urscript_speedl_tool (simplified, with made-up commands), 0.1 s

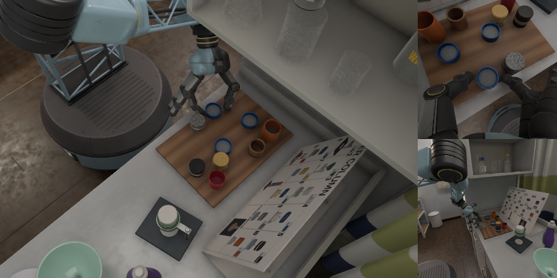R 67 877 596, 14 79 -59, -97 -1 -24, 59, tips 0 -43 176, 30 125 157, 0 40 178, -30 122 159. Camera 909, 5 87 48, 100 -6 0

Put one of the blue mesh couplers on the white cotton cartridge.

speedl(in_tool([0.000, 0.000, 0.000, 0.00, 0.00, 0.00]), a=5)
rq_move(156)
set_thumb([0.000, 0.000, 0.000])
set_index([0.000, 0.000, 0.000])
set_middle([0.000, 0.000, 0.000])
set_ring([0.000, 0.000, 0.000])
